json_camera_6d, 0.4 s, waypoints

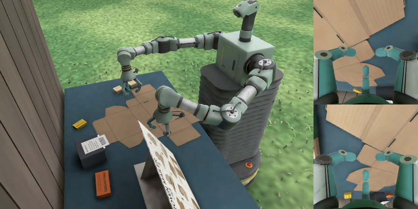R -160 -73 1423, 13 89 45, 46 34 -82, 51, tips 0 -33 134, 29 17 134, -29 17 134. L 23 121 1154, -7 67 74, 48 67 -57, 51, tips 0 34 135, 29 -17 135, -29 -17 134. Base. Camera 853, -3 -79 -61
{"right": {"position": [-0.160, -0.073, 1.423], "rotation": [0.877, -0.312, 0.365, 0.463, 0.344, -0.817], "gripper": 0.051, "thumb": [0.000, -0.033, 0.134], "index": [0.029, 0.017, 0.134], "middle": [-0.029, 0.017, 0.134]}, "left": {"position": [0.023, 0.121, 1.154], "rotation": [0.877, -0.313, 0.364, 0.475, 0.672, -0.568], "gripper": 0.051, "thumb": [0.000, 0.034, 0.135], "index": [0.029, -0.017, 0.135], "middle": [-0.029, -0.017, 0.134]}, "base": [0.000, 0.000, 0.000]}

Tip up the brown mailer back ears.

{"right": {"position": [-0.162, -0.032, 1.441], "rotation": [0.877, -0.314, 0.365, 0.463, 0.344, -0.817], "gripper": 0.040, "thumb": [0.000, -0.028, 0.132], "index": [0.024, 0.014, 0.132], "middle": [-0.025, 0.014, 0.132]}, "left": {"position": [0.013, 0.158, 1.185], "rotation": [0.877, -0.314, 0.363, 0.475, 0.672, -0.568], "gripper": 0.040, "thumb": [0.000, 0.029, 0.133], "index": [0.024, -0.014, 0.133], "middle": [-0.025, -0.014, 0.132]}, "base": [0.000, 0.000, 0.000]}
